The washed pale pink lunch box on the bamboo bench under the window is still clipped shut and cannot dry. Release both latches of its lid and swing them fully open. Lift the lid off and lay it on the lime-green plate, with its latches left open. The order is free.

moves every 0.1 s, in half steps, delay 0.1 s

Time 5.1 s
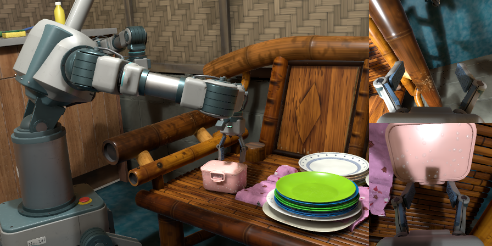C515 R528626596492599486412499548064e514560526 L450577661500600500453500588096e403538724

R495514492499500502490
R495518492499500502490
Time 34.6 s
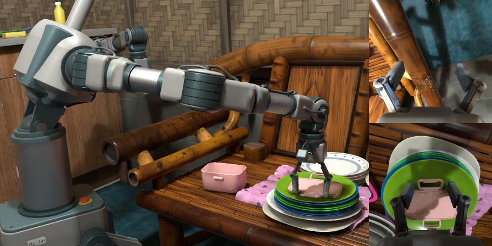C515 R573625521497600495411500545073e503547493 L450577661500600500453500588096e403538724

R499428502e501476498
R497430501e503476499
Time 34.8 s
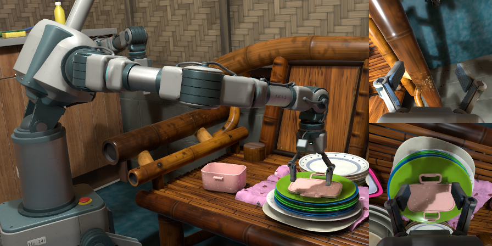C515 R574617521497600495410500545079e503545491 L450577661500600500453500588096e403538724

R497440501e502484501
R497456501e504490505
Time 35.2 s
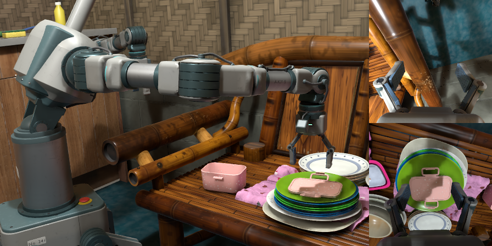C515 R574606521497600495411500545079e502540490 L450577661500600500453500588096e404538724

hold
hold
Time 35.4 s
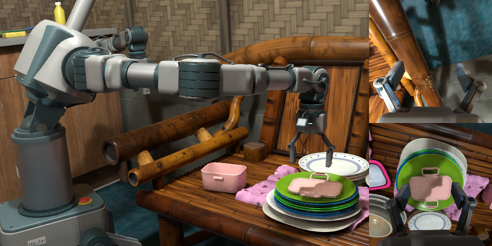C515 R574606521497600495411500545079e502540490 L450577661500600500453500588096e404538724

hold
hold
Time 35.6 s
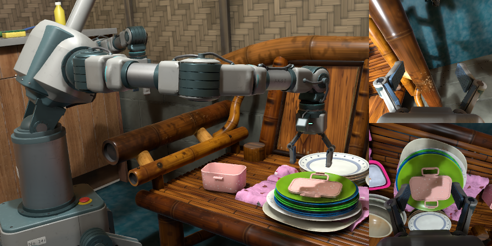C515 R574606521497600495411500545079e502540490 L450577661500600500453500588096e404538724

hold
hold
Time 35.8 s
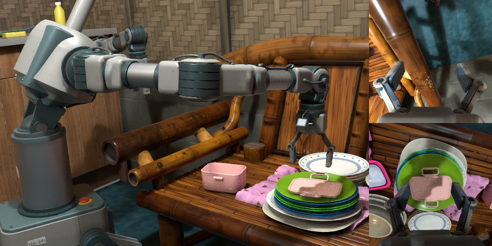C515 R574606521497600495411500545079e502540490 L450577661500600500453500588096e404538724

hold
hold
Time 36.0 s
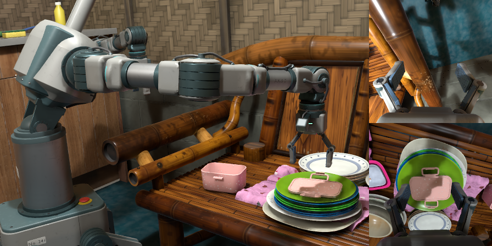C515 R574606521497600495411500545079e502540490 L450577661500600500453500588096e404538724

done
